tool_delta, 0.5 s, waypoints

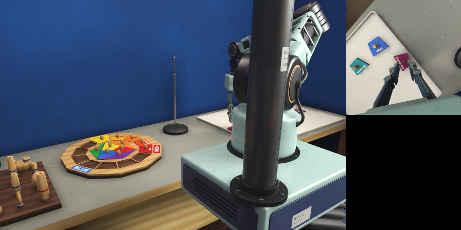R 260 385 1179, 0 100 -1, -99 0 -13, 29. Base. Camera 448, 0 30 95, 100 2 0

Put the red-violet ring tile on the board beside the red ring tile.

R499501527500500500500
